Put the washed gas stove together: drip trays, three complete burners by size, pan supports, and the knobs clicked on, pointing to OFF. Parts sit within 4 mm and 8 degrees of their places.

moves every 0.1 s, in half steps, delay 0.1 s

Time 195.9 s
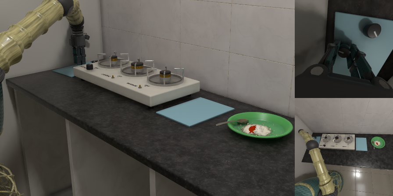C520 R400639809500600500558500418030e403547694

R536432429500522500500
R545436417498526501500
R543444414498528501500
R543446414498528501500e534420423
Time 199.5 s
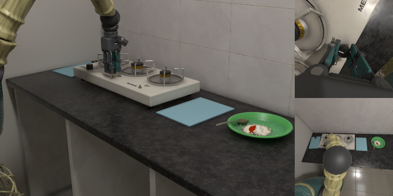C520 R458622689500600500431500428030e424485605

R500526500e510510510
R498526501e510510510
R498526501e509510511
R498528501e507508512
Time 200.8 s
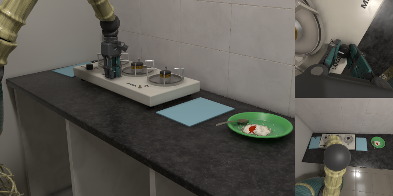C520 R458627689500600501430501428030e425487607

R500494500
hold
R498498501
hold
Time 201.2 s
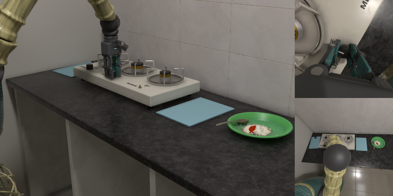C520 R458626689500600500430500428030e425487607

R500498500
R500486500
R500472500
R500460500
R502458496e494490473
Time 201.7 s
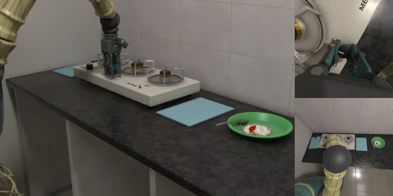C520 R458622689500600501431501428030e424486606

R511472491498500501500
R520488486
R516498491
hold
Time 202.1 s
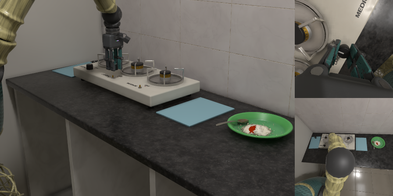C520 R461617687500600500430500428030e424485601

hold
hold
hold
R491504505
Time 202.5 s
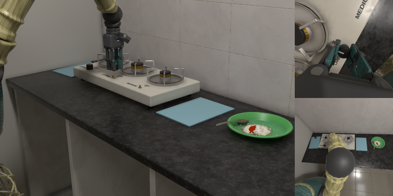C520 R461617687500600500431500428030e424485601

R484512512500498500500
R482520513
R489526509
R495528503
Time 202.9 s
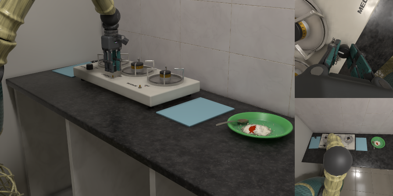C520 R458620689500600500431500427030e423485604

R497526499
R498522501e510510506
R498520501
hold
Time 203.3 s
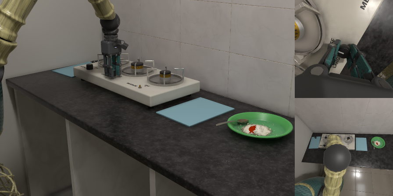C520 R458625689500600500431500428030e425487607

R500504500
hold
hold
R500502500
R498504501500500500516
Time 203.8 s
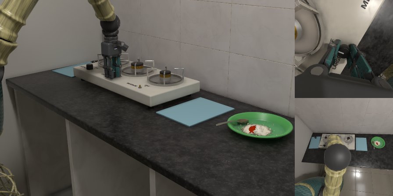C520 R458627689500600500431500427030e425487607

hold
hold
hold
R500496500
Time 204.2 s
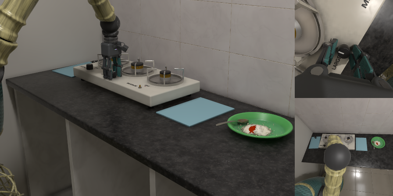C520 R458627690500600500431500427046e426487608

R500482500
R500468500
R500460500
R500462500
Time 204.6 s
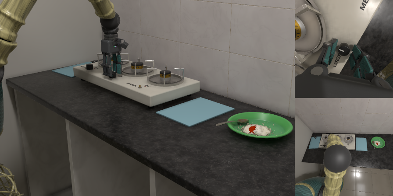C520 R458623689500600500431500427046e424486606

R500478500
R500494500
hold
R500500500500500500460
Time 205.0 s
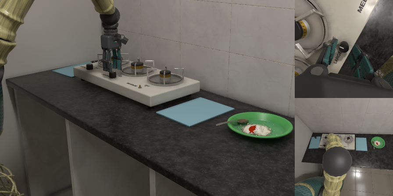C520 R458619689500600500431500427046e422485604

R500500500500500500460
R500500500500500500460
R498500501500500500472
hold
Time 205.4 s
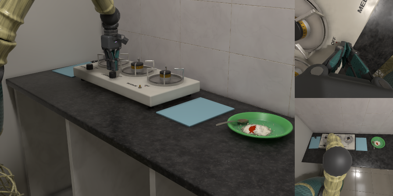C520 R458619689500600500431500427002e423485604

hold
R500500500
R500508500e509504500
R500516500
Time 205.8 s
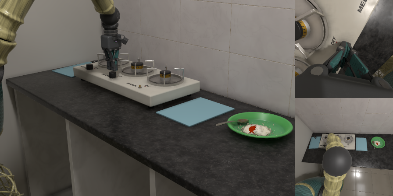C520 R458619689500600500431500427000e423485604

R500520500
R500518500
R498518501
R498524501
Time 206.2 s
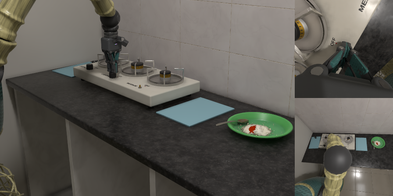C520 R458621689500600500431500427000e424485605

R500530500
R500534500
R498534501
R498534501
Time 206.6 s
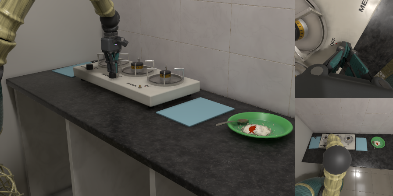C520 R458622689501600500431501427000e424485605

hold
hold
R498520501
R498506501e504504495
R498492501e503500489
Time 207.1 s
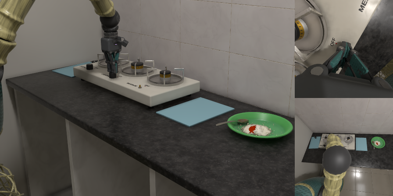C520 R458622689500600500431500427000e424485605

R498480501500500500540
R498480501500500500540
R498490501500500500540
R500500500500500500536
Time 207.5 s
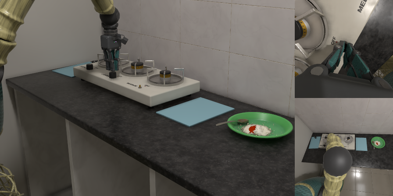C520 R458619690500600500431500427022e423485604

hold
hold
R500500500
R500512500
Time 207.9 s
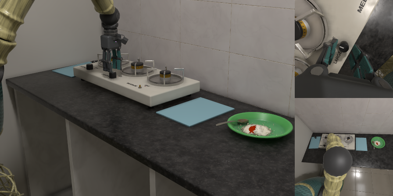C520 R458619689500600500431500427046e423485604

R500526500
R498534501
R498532501
R500518500
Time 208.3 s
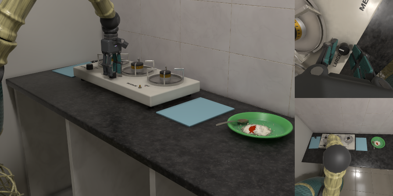C520 R458624690500600500431500427046e424486606

hold
hold
hold
R498500501500500500478
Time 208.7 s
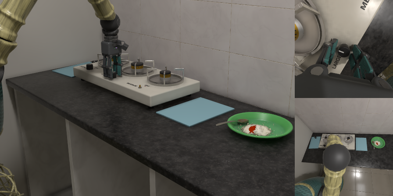C520 R458626689500600500431500427046e425487608

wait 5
R500498500500500500504
hold
R500496500
hold
hold
hold
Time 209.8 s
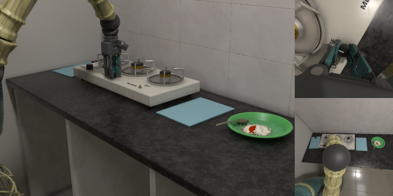C520 R458626689500600500431500428030e424487608

hold
R500496500500500500515
hold
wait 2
R500490500e503500489
